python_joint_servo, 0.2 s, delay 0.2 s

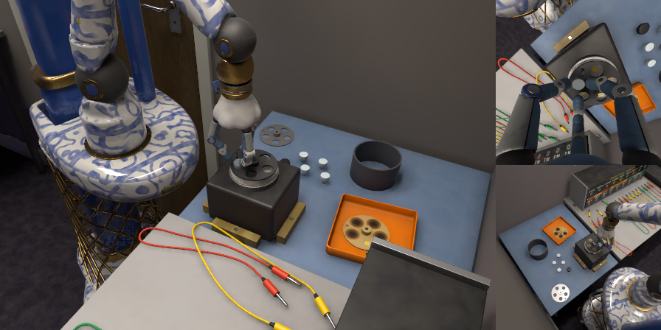R joints -39 5 -17 126 1 50 -25, 368 127 936, 0 0 -100, 69 72 0, 27, tips 0 -21 147, 19 11 146, -18 10 147. Torso joints 475. Base. Camera 921 -311 1516, -58 49 -65, 65 76 -1
arm.servo_j([-0.678, 0.080, -0.295, 2.192, 0.026, 0.874, -0.443])
arm.gripper.move(0.027)
arm.move_thumb(0.000, -0.021, 0.147)
arm.move_index(0.019, 0.011, 0.146)
arm.move_middle(-0.018, 0.010, 0.147)
torso.move(0.475)
base.move(0.000, 0.000, 0.000)

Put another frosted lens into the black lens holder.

arm.servo_j([-0.771, 0.093, -0.208, 2.063, 0.023, 0.989, -0.203])
arm.gripper.move(0.028)
arm.move_thumb(0.000, -0.022, 0.147)
arm.move_index(0.020, 0.011, 0.146)
arm.move_middle(-0.019, 0.011, 0.147)
